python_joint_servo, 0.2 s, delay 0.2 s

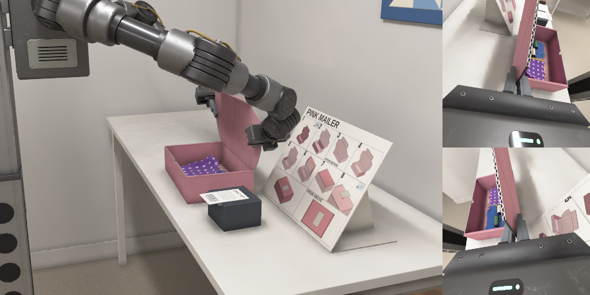R joints 67 42 -95 69 -32 41 38, 590 -210 960, 5 85 -53, 100 -4 2, 6. L joints 80 32 -131 62 9 50 -114, 608 181 959, -3 -85 -53, -100 5 -2, 5. Torso joints 869. Base. Camera -32 -1623 1412, 33 90 -29, 94 -34 1
right.servo_j([1.178, 0.729, -1.661, 1.196, -0.554, 0.721, 0.664])
right.gripper.move(0.006)
left.servo_j([1.389, 0.553, -2.291, 1.085, 0.160, 0.881, -1.996])
left.gripper.move(0.005)
torso.move(0.869)
base.move(0.000, 0.000, 0.000)

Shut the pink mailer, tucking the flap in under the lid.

right.servo_j([1.138, 0.771, -1.607, 1.274, -0.525, 0.634, 0.722])
right.gripper.move(0.008)
left.servo_j([1.413, 0.576, -2.344, 1.164, 0.233, 0.780, -1.930])
left.gripper.move(0.007)
